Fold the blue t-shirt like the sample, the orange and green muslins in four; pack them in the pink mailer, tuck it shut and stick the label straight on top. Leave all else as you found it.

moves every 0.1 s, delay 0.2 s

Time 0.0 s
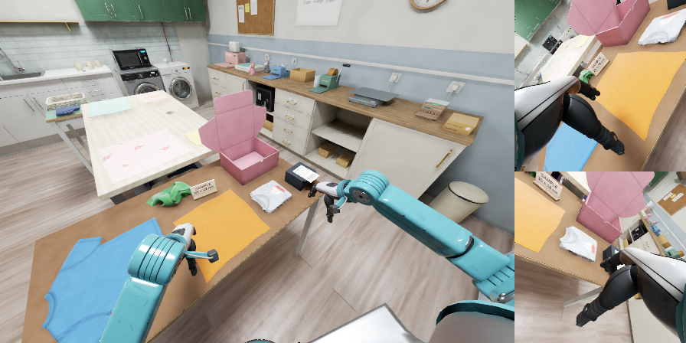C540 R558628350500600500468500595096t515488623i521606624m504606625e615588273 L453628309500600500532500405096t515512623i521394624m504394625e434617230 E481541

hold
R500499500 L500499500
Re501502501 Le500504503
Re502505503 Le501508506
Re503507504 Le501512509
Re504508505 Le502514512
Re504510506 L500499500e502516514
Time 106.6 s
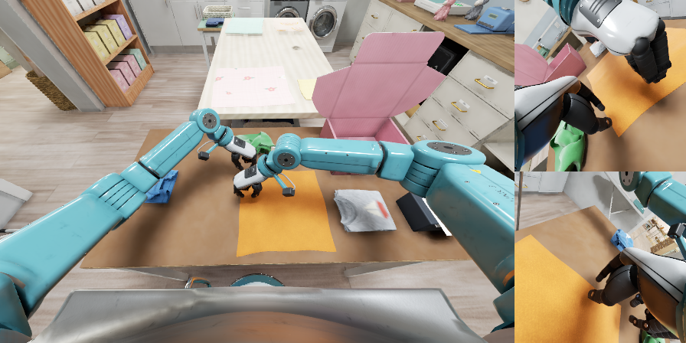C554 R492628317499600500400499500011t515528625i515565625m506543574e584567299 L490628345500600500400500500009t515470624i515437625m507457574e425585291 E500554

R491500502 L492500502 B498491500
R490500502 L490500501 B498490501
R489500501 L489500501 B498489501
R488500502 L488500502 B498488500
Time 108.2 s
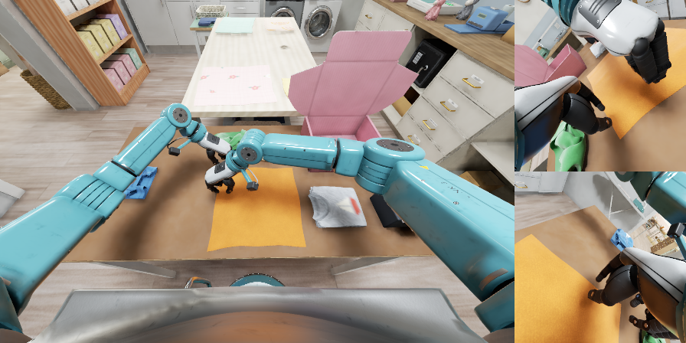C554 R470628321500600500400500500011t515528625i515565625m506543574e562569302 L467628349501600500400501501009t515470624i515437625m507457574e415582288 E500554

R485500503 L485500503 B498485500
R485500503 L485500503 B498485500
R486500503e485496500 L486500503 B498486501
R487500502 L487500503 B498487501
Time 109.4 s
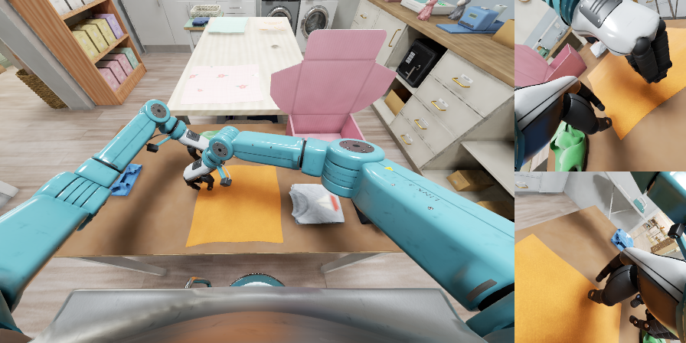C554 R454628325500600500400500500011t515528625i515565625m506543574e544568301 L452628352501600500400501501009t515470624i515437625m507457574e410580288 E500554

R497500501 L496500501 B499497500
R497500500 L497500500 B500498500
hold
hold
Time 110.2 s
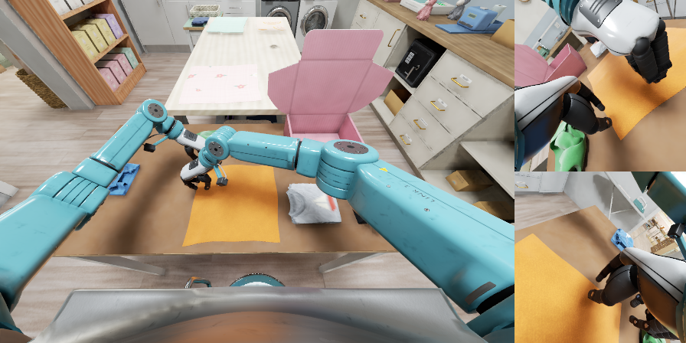C554 R453628324499600500400499500011t515528625i515565625m506543574e542568300 L450628353501600500400501500009t515470624i515436625m507457574e409579288 E500554

R498501476500499500500 L496501502500490500500
R497502471 L496502502500488500500
R497502467 L496503503500488500500
R497503466e504512495 L496503503500489500500
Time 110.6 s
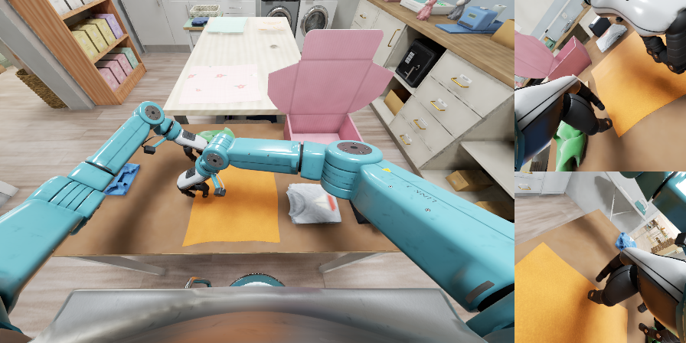C554 R452628312499600500400499500012t515528625i515565625m506543574e545569300 L449628354500600500401500483011t515472624i515435625m507457574e407581285 E500554

R497503468e502514494 L497503502500490500500
R497504469500499499500 L498505501500492500500
R498505470e499513493 L498506501500494500500
R498506471e500519489 L498507501500496500500
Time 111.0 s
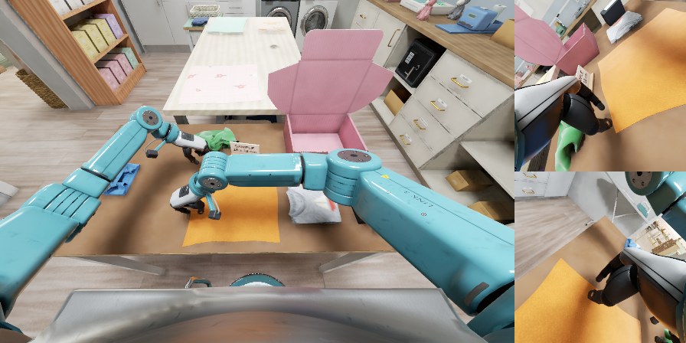C554 R451630300500600500400500499012t515528625i515565625m506543574e546573298 L448630354500600500404500471011t515472624i515435625m507457574e405583283 E500554

R498508473 L499508500
R498511476 L500511500500499500500
R499514480e499516488 L500513500
R499513485e500518487 L500512500
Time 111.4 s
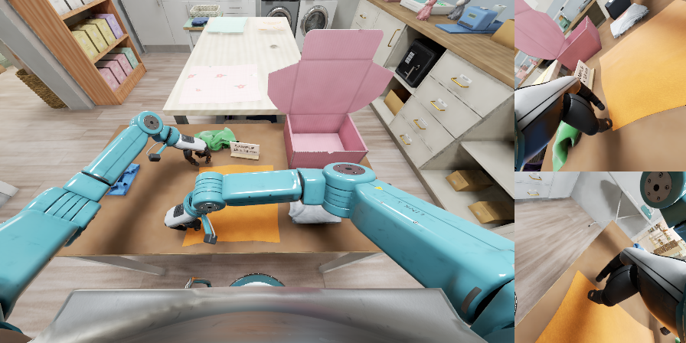C554 R450633289500600500400500499012t515528625i515565625m506543574e546580294 L447633355500600500405500467011t515472624i515435625m507457574e405584282 E500554

R500510490e500514489 L500510500
R499505495
R500502499
hold
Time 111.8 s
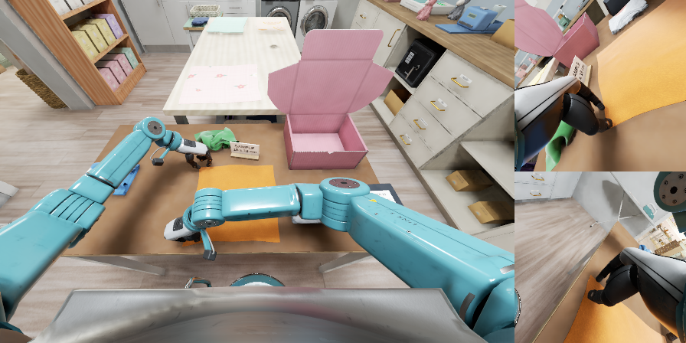C554 R450637284500600500400500499012t515528625i515565625m506543574e545586290 L447637355500600500405500467011t515472624i515435625m507457574e406585282 E500554

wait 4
R499500501
L499500501
hold
hold
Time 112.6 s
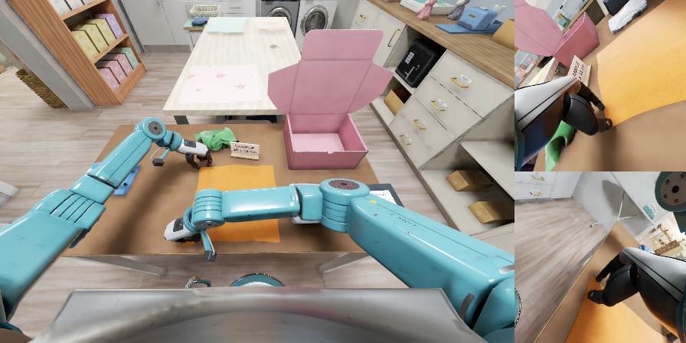C554 R449638285500600500400500499012t515528625i515565625m506543574e545586290 L447637355500600500405500467011t515472624i515435625m507457574e406585282 E500554

hold
R501501500 L501501500
R502503500 L502503500
R502504500 L502505500
R501504500 L501504500
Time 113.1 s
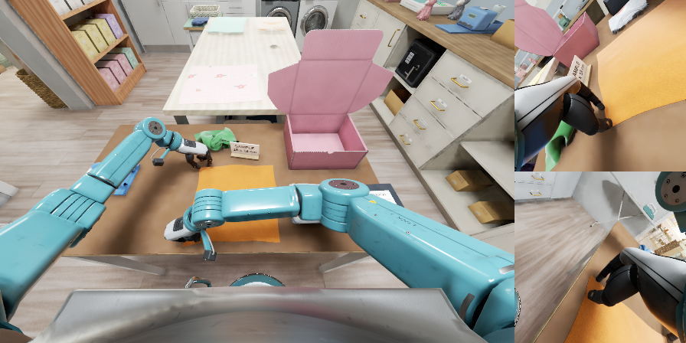C554 R450638285500600500400500499012t515528625i515565625m506543574e546586290 L447638355500600500405500467011t515472624i515435625m507457574e407585282 E500554

R500503500 L500503500
R500503500 L500503500
R500503500 L500503500
R500503500 L500503500
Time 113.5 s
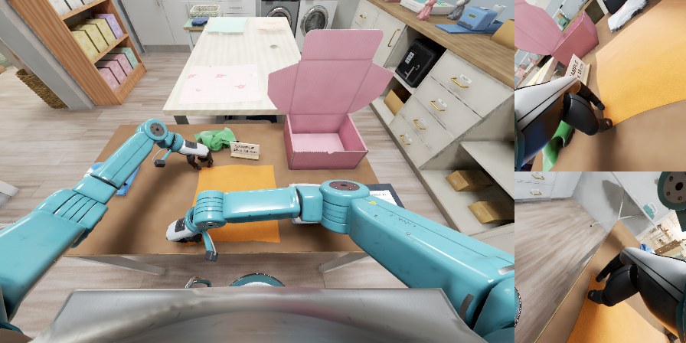C554 R450640284500600500400500499012t515528625i515565625m506543574e546587290 L447640355500600500405500467011t515472624i515435625m507457574e407586282 E500554

R500503500i500501500 L500503500
R500504500 L500503500
L499504500
R500503501t501501500 Li499499500
Ri500501500 L499503500
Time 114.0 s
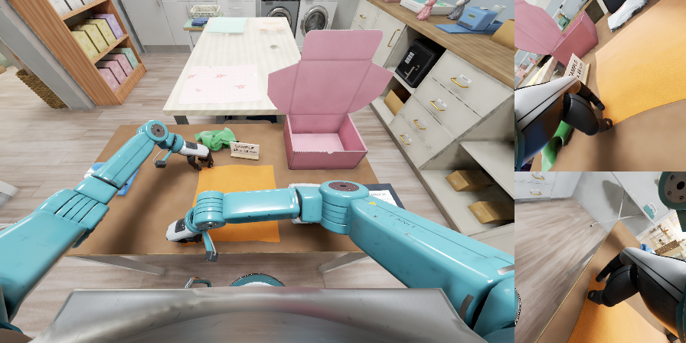C554 R450640285500600500400500499012t515527625i515565625m506543574e545587290 L447640355501600500405501467011t515472624i515435625m507457574e408586282 E500554

hold
R501503500t501502500 Li500498501
Lt501501501
hold
Rt501504499i500498500 L500503500t500498500i500501500
R502503501t500506500i500496500 L501504500t500495500i500505500
R503503501 L503503501
R504503500t500504500i500495500 L504503501t500495500i500505500
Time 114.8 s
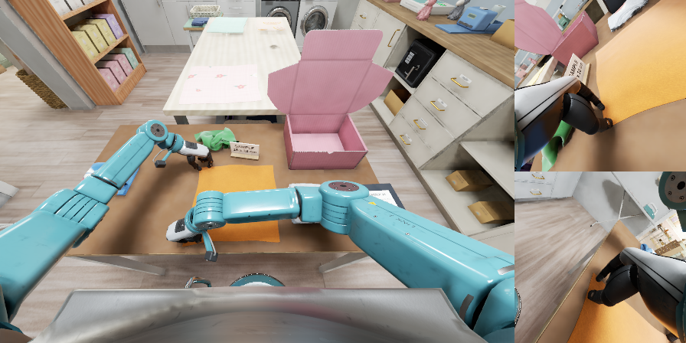C554 R450640285500600500400500499011t515529624i515565625m506543574e546587290 L447640355501600500405500467011t515472625i515435625m507457574e408586282 E500554

R505503500t500505500i500495500 L504503501t500495500i501506500
R505503500t500504500i501495500 L503503501t500495500i501505500
R505503501t500504500i501494500 L503503501t499494500i500505500
Rt500504500i501494500 Lt499494500i500505500
